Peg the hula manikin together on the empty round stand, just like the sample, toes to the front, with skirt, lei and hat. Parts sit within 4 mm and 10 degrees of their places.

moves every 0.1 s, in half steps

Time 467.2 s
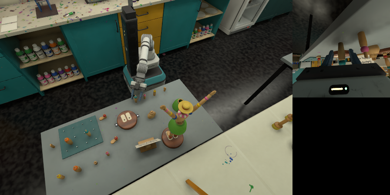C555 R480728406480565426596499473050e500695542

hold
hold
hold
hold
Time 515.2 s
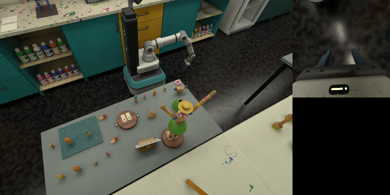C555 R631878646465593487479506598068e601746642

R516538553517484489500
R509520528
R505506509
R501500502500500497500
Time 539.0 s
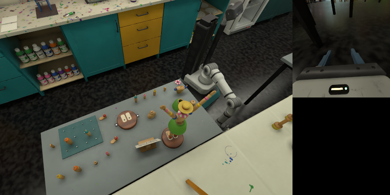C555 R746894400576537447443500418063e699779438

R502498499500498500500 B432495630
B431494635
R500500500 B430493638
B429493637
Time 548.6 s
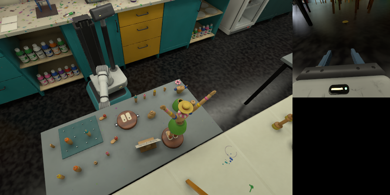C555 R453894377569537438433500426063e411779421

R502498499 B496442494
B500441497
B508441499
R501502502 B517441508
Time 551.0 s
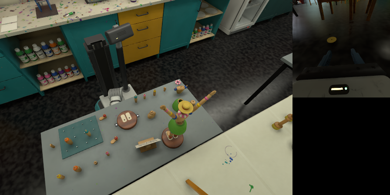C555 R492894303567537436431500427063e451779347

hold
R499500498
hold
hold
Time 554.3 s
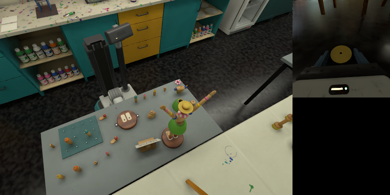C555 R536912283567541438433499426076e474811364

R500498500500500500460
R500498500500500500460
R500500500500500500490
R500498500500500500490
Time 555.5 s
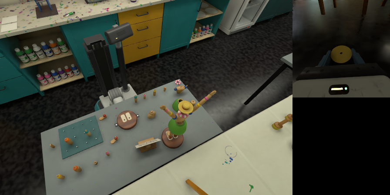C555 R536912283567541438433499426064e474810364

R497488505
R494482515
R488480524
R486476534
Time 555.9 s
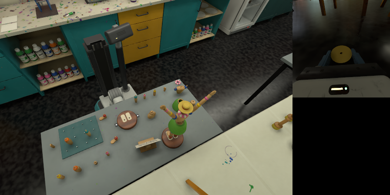C555 R535909285567541438432499426064e475803362

R482476539
R483480536
R487486528
R492492516
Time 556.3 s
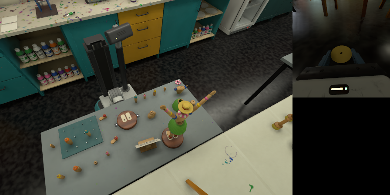C555 R531905293567541438432499426064e477794359

hold
hold
hold
R507500505500498500500 B496500497
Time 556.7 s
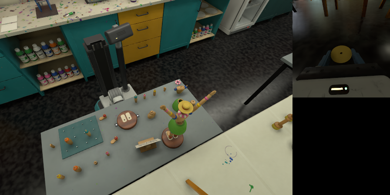C555 R530904294567541438433499426064e477793359

B484500497
B468500497
B456500498
B452500498
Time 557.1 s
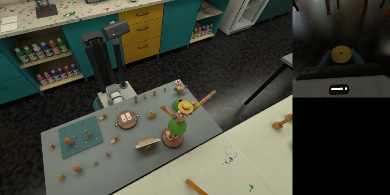C555 R523904308568541439433499426064e470793370

B454500498
B463500498
B477500498
hold
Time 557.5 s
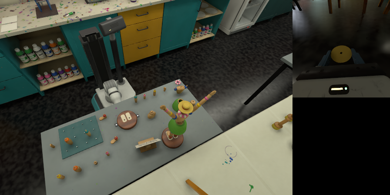C555 R516904319568541439433499426064e463793383

hold
hold
R482486484490494500500 B500500500
R461474467480488503500
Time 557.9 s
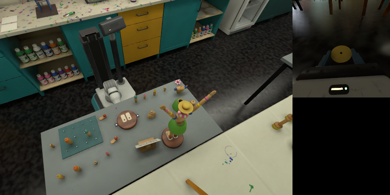C555 R515903318569539439434497425064e461793383

R434470461472484507500
R409470462468484507500
R388474471469486506500
R381480481472488507500
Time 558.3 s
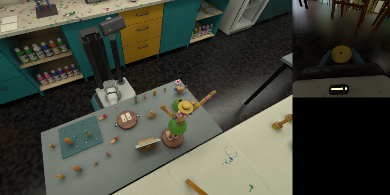C555 R493897309574528439445474421063e445793376

R378482494475492507500
R377482502477494506500
R377480508478496504500
R378478516478498504500
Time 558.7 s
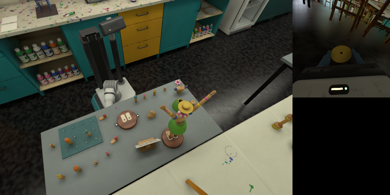C555 R465893310575521437449458425063e424791372

R380474522478500504500
R383472526480502503500
R384466530480502503500
R385462534480502503500
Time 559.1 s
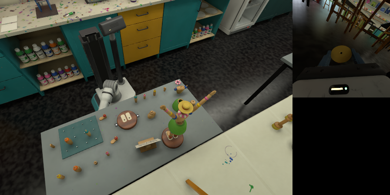C555 R443887316574514434450446432063e403788372

R387458537478504502500
R390454541477506503500
R394450543477508503500
R395446544477510503500
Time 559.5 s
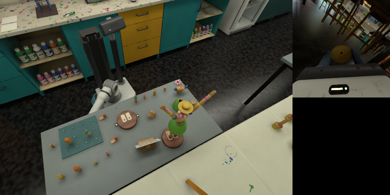C555 R418878325570505429449435444063e382783377

R396440546475510504500
R400436548475510504500
R403434548475512504500
R404432550475514507500
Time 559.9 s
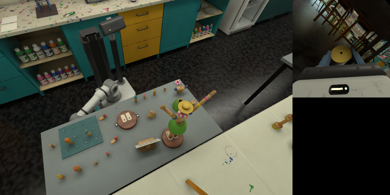C555 R396865336564494423447424462063e362775386

R405428551473514508500
R408424551473514511500
R412422553474516513500
R415420554474516513500
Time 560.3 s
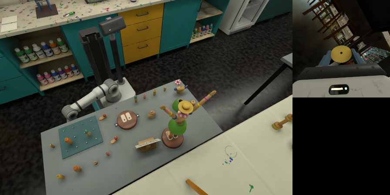C555 R376848348556484418451415483063e347765398

R417418552474516515500
R418416554474516518500
R422414556473516521500
R425412553474518523500
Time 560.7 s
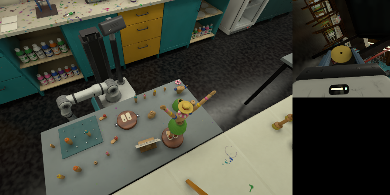C555 R358830360548475416462408506063e336753413

R427408552474518525500
R429406553475516527500
R434404552476516531500
R439402548477516536500
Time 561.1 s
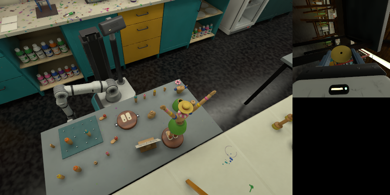C555 R341808373543469415488405529063e332737428

R443398544478516540500
R447394539480514543500
R451390531481514548500
R454388523484514551500
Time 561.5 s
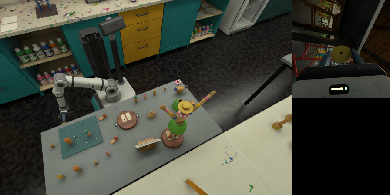C555 R331787380543471415519411540063e336717441

R461386512486512554500
R468384502487510555500
R475382491487510555500
R481380482489510554500
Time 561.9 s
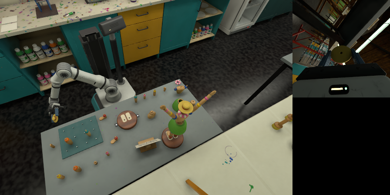C555 R324762381546481413557431545063e349698448

R489382473491508553500
R496384465491508553500
R504386456490508549500
R510388451492506545500
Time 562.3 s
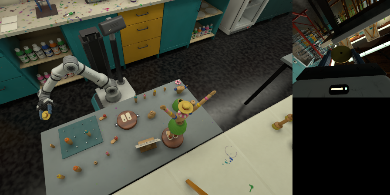C555 R323733372546495411582466545063e366684451

R518392448491506540500
R526394442490506539500
R532406437489506534500
R536420436488504527500
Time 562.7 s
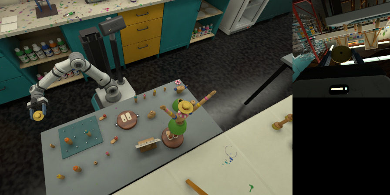C555 R330712360543500410590493543063e380677451

R533450441492504516500
R526478452496502508500
R515494473
hold
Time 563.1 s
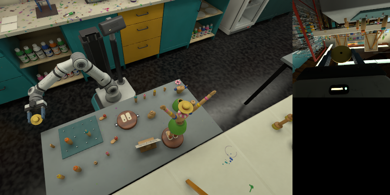C555 R334707351542500409591500542063e384675449

R500500500
hold
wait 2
R507510492501496502500
R511524481502492503500
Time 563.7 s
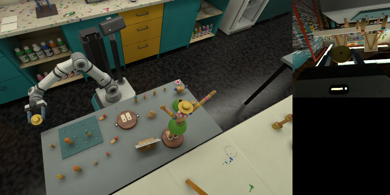C555 R334707351543500409591500543063e384676449

R515538470
R519548462
R522556457
R522560457
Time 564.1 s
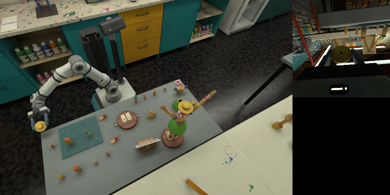C555 R339718343546501411589500546063e381678443

R519558465
R513552475
R508542484
R505532491
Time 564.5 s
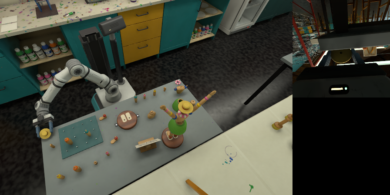C555 R341728337545501411589500545063e378681438

R502522496
R500514500
R500508500
R500506500503500500500
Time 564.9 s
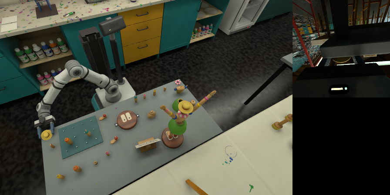C555 R342732336545501411589500545063e377682437

hold
hold
R500502500
R500504500
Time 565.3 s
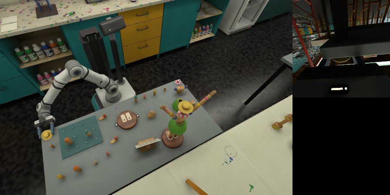C555 R342733336545502411589500545063e377682437

hold
hold
hold
R500502500500500500516
